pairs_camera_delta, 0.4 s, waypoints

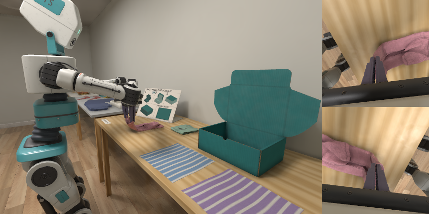R -197 93 1132, -4 94 34, -75 19 -63, 4. L -255 68 1208, 13 99 10, 90 -16 41, 4. Base. Camera 405, 0 -98 -20

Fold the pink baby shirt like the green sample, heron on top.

R: position x=+15 y=-16 z=+7 rotation rx=-1.4 ry=-0.4 rz=+1.8 grip=-4 | L: position x=+17 y=-18 z=+9 rotation rx=-1.5 ry=+0.1 rz=+2.3 grip=-4 | base forward=+0 left=+0 turn_left=+0.0
